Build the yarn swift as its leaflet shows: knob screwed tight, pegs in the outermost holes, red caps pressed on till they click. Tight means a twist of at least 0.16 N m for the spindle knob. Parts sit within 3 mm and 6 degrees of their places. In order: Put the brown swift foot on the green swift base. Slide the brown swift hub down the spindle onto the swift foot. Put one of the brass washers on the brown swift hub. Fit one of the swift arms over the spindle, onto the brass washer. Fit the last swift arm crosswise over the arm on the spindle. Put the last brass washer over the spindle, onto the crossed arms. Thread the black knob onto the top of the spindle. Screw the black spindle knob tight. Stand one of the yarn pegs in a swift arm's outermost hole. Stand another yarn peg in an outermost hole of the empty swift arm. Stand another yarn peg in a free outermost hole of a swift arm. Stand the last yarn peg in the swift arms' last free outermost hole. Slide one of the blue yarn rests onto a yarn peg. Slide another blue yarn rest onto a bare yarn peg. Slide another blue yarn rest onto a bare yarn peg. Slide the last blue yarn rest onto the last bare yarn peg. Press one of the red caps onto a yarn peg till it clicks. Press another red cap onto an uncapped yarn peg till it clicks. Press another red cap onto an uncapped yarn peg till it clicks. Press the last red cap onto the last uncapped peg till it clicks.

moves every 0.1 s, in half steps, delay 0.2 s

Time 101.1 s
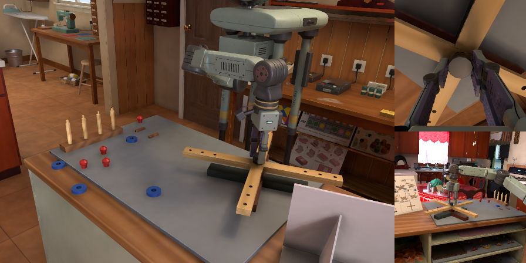C524 R548614462500600500498500600034e501563538

R500498500500544500513
R500498500500518500500
hold
hold
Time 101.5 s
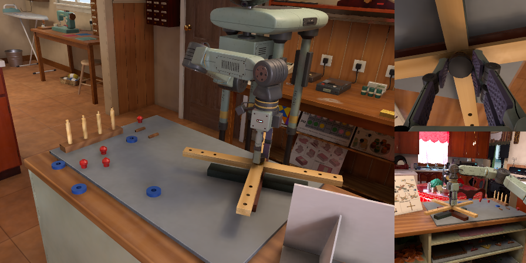C524 R548614462500600500549500587038e501561539

hold
hold
hold
R500502500500484500500
R500502500500466500500
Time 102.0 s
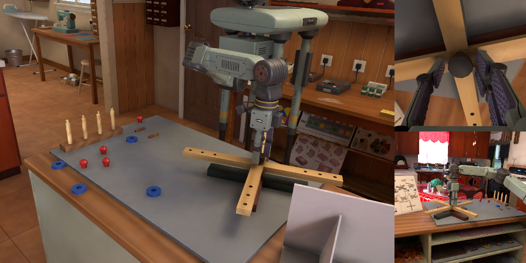C524 R548614462500600500551500586047e501561539

R499502502500446500500
R499500502500428500500
R500500500498412499500
R501500498498398499500
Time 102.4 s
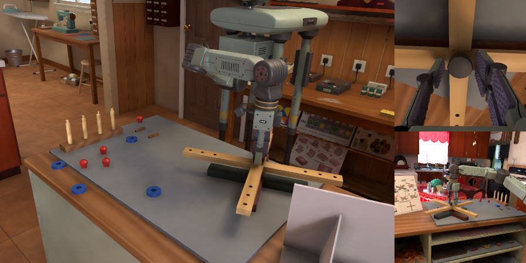C524 R548614463500600500521500598047e501562539

R500502500500392500500
R500502500500394500500
R500500500500392500500
R500500500499392502500
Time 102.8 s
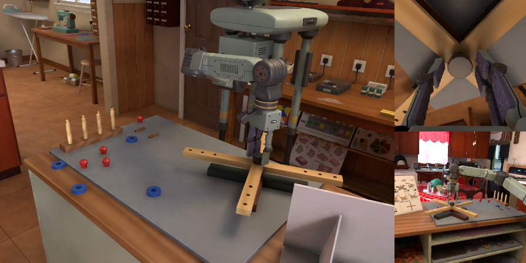C524 R548615463500600500447500585047e500566538

R500500500500390500500
R500500500500390500500
R500500500500392500500
R500500500500392500500
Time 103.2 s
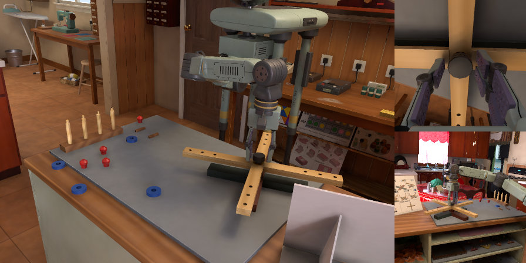C524 R548614462500600500402500519047e499569537

R500500500498390499500
R500500500500390500500
R500500500500392500500
R500500500500392500500
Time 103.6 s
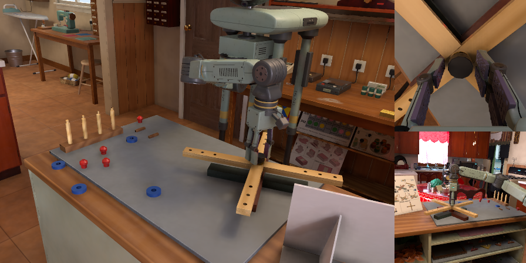C524 R548614463501600500419500441047e499572536

R500500500500394500500
R500500500500390500500
R500502500500392500500e500502500
R500500500500390500500e501492503
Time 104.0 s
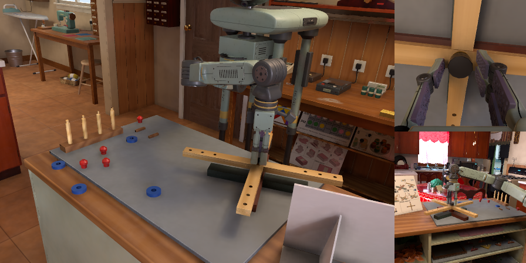C524 R548614462501600500487500401047e499574535

R500498500498394499500
R500500500498390499500
R500502500499392502500
R500500500499394502500
